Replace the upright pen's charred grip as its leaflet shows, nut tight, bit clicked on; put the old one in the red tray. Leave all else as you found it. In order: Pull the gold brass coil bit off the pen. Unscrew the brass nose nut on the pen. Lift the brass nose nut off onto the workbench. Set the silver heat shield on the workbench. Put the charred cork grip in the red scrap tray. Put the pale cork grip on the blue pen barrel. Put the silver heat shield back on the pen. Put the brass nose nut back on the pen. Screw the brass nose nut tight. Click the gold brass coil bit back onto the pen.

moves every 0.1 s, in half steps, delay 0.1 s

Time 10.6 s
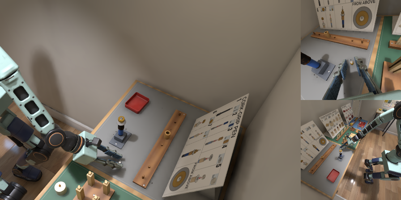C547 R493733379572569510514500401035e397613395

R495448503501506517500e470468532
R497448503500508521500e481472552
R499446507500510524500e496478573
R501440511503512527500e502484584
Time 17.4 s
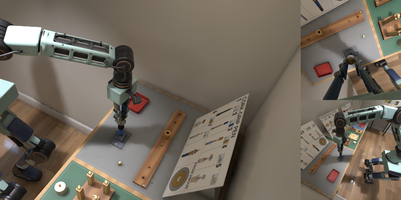C547 R495703409500600500461500408024e408620402

R500498500500428500500
R500498500500468500500
hold
hold
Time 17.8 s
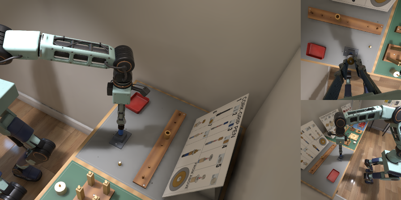C547 R496703409500600500503500400024e408621400

R500500500500502500510
hold
hold
hold
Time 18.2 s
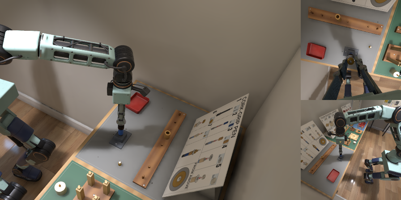C547 R496703409500600500502500400034e409621400

R500500500500514500500
R500500500500556500500
R500500500500596500500
R499500502502614501500
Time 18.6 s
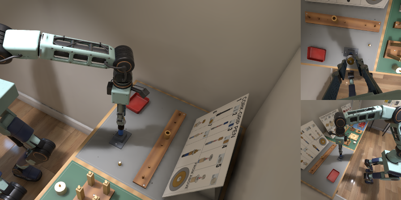C547 R496703409500600500484500401034e408620401

R499500502502616501500
R500500500500616500500
R500500500500616500500
R500500500500618500500
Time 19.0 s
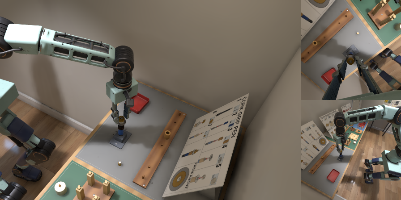C547 R495703409500600500415500448034e408619406

R502500501500616500500
R502500501502614501500
R500500500502616501500
R500500500502616501500
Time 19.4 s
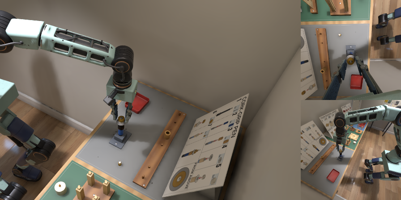C547 R496703409500600500410500543034e409617412

R500500500500616500500
R500500500499616502500
R500500500500616503500
R500500500502614501500
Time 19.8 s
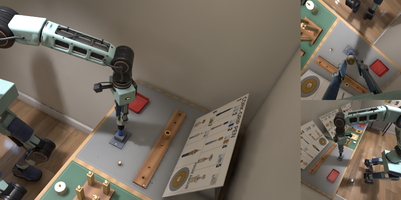C547 R495703409500600500475500597034e409617417

R500502500500616500500
R500500500500616500500
R500500500502616501500
R500500500502616501500
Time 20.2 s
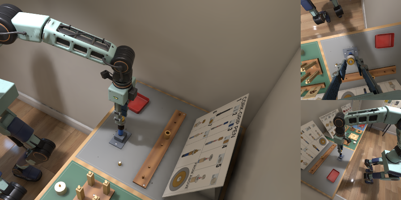C547 R496703409500600500558500582034e410617421

R500500500500616500500
R499502502500616500500
R500500500502614501500
R500500500500616503500
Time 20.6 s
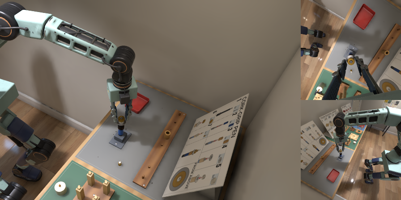C547 R495703409500600500598500519034e410617425

R500500500500616503500
R500500500500616500500
R500502500500616500500
R500502500502616501500
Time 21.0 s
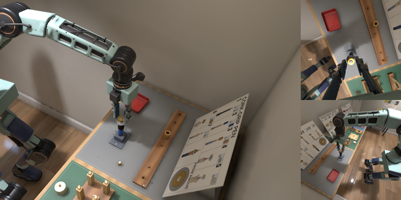C547 R495703409500600500571500429034e411619431

R500500500500618503500
R500500500499616502500
R502500501500602500500
R500500500500558500500e504508520
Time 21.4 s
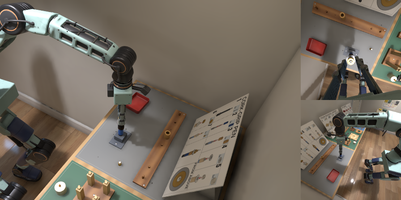C547 R495703410500600500492500400034e412621435

R498500499500518500500
hold
hold
hold
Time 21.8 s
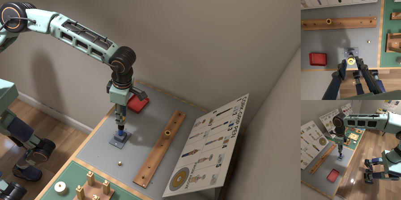C547 R495703409500600500476500403034e412621437

R500500500500500500479
hold
hold
hold
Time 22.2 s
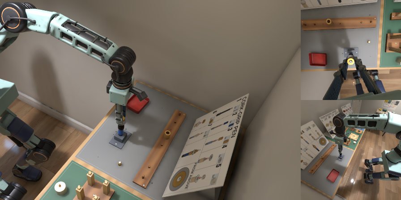C547 R495703409500600500476500403025e412621437

hold
hold
R500500500500498500500
R500500500500464500500
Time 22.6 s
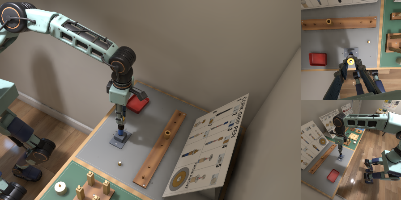C547 R495703409500600500476500403025e412621437

R500500500500418500500
R500500500500392500500
R500500500498386499500
R500498500500384497500
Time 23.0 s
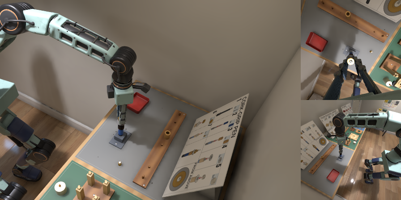C547 R495703409500600500546500411025e412620433

R500498500501384498500
R503498500500384500500
R502498501498382499500
R500498500500384497500
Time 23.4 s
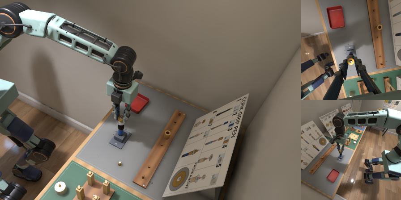C547 R495703409499600499598501479025e411619428

R500498500501386498500
R500498500501384498500
R500498500501384498500
R500498500501384498500
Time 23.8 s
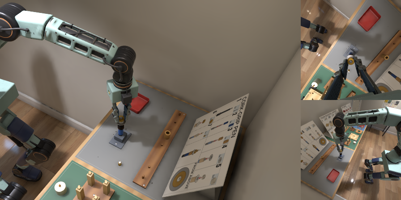C547 R495703409499600500579501561025e410618422

R502498501501384498500
R502498501501384498500
R500498500501384498500
R500498500501384498500
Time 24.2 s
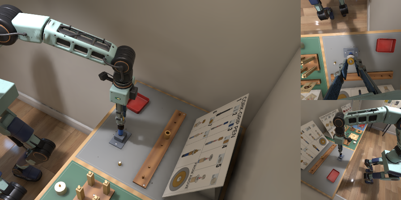C547 R496703409499600500504500600025e409617418

R499498502501384498500
R499498502501384498500
R500498500500384500500
R500498500500384500500
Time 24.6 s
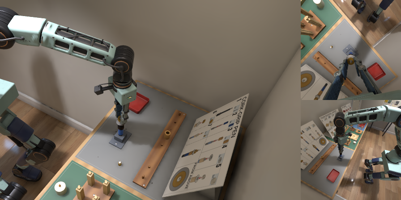C547 R496703410500600500426500568025e409617413

R500498500500384500500
R498498499501384498500
R498498499500384500500
R500498500498384499500
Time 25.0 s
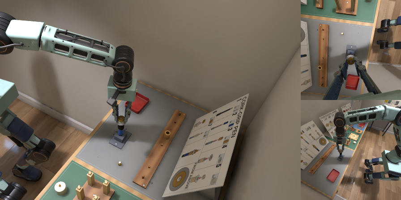C547 R495703409500600500400500498025e409618409

R500498500498382499500
R500498500501384498500
R500498500501384498500
R500498500501384498500
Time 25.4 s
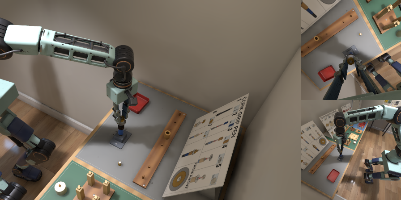C547 R495703409500600500447500415025e408620403

R500498500498386499500
R500498500500420500500
R500498500501464498500
hold
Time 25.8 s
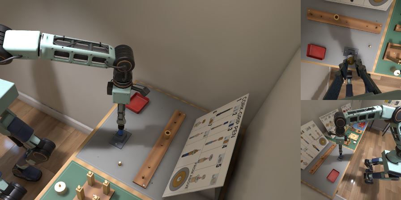C547 R496703409500600500502500400025e408621399

hold
hold
R500498500500500500500
R500498500500500500510
hold
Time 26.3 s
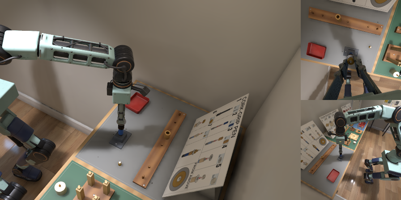C547 R496703409500600500502500400027e408621399

hold
hold
R500502500500514500500
R500502500500558500500
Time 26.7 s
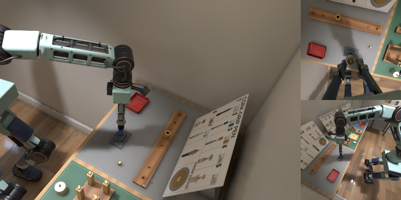C547 R496703409500600500498500400035e408621400

R499502502502598501500
R499500502502614501500
R500498500500616500500
R500498500500616500500
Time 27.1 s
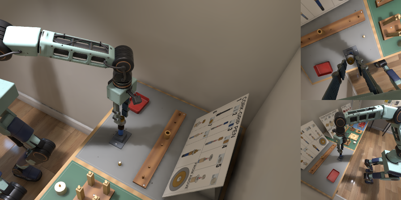C547 R495703409500600500428500431035e408619404

R500500500502616501500
R500502500502616501500
R500500500500616500500
R500500500499616502500
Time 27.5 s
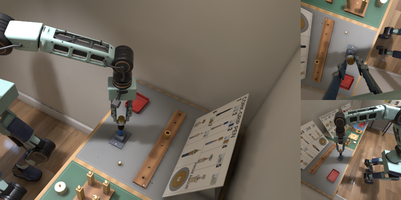C547 R495703409500600500401500512035e408617409

R502500501502614501500
R502502501502616501500
R500500500502616501500
R500500500500616500500
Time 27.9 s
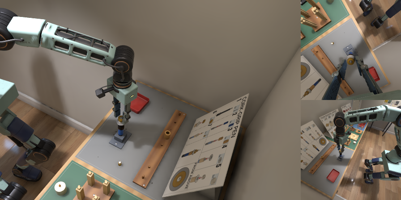C547 R495703409500600500436500577035e409617413

R500500500499616502500
R500500500502618501500
R500500500502616501500
R498500499502616501500
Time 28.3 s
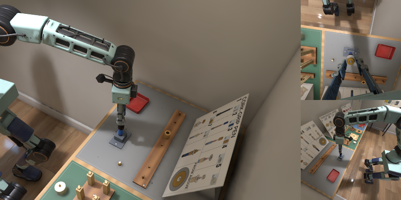C547 R495703409500600500529500596035e409617419

R500500500500614500500
R500502500499614502500
R502500501502616501500
R500502500502616501500
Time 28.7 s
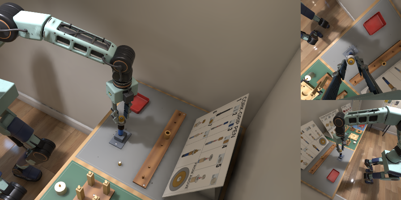C547 R496703410500600500592500540035e410618423

R498500499500616500500
R500500500499616502500
R500500500502616501500
R500502500502616501500
